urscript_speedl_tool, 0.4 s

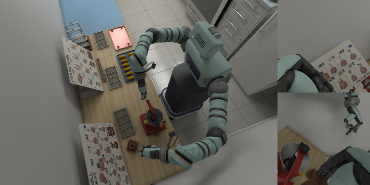R 8 726 294, 3 100 -7, 7 -7 -100, 18, tips 12 21 104, 18 51 106, 4 53 105. L 3 707 16, -31 91 28, 94 24 26, 0, tips 18 -37 67, 15 -39 104, 5 -37 62. Base. Camera 1047, -3 92 39, 100 3 0

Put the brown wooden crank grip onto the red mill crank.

speedl(in_tool([0.055, 0.015, 0.002, 0.01, 0.00, -0.03]), a=5) # right
rq_move(244) # right
set_thumb([0.004, 0.000, 0.000]) # right
set_index([0.000, 0.000, 0.000]) # right
set_middle([0.000, 0.000, 0.000]) # right
speedl(in_tool([0.000, -0.001, 0.001, 0.00, 0.00, 0.00]), a=5) # left
rq_move(255) # left
set_thumb([0.000, 0.000, 0.000]) # left
set_index([0.000, 0.000, 0.000]) # left
set_middle([0.000, 0.000, 0.000]) # left
set_base([0.000, 0.000, 0.000])
